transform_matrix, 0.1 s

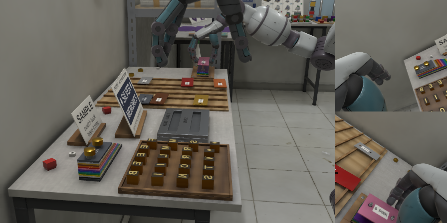R 634 -522 79, 3 2 -100, 100 5 3, 44, tips 22 24 154, 30 89 155, 6 88 154. L 580 468 291, 0 0 -100, -98 -20 0, 119, tips 22 14 152, 30 -130 154, 6 -130 154. Base. Camera 545 1114 415, 14 -93 -34, -99 -15 0
right matrix: -0.054 0.998 0.033 0.634 0.998 0.054 0.019 -0.522 0.017 0.034 -0.999 0.079; gripper: 0.044; thumb: 0.022 0.024 0.154; index: 0.030 0.089 0.155; middle: 0.006 0.088 0.154
left matrix: 0.198 -0.980 -0.003 0.580 -0.980 -0.198 -0.004 0.468 0.003 0.003 -1.000 0.291; gripper: 0.119; thumb: 0.022 0.014 0.152; index: 0.030 -0.130 0.154; middle: 0.006 -0.130 0.154
base: 0.000 0.000 0.000

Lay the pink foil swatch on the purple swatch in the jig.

right matrix: -0.054 0.998 0.033 0.635 0.998 0.054 0.019 -0.522 0.017 0.034 -0.999 0.061; gripper: 0.029; thumb: 0.021 0.028 0.153; index: 0.030 0.088 0.154; middle: 0.006 0.087 0.154
left matrix: 0.199 -0.980 -0.001 0.580 -0.980 -0.199 -0.004 0.468 0.003 0.002 -1.000 0.291
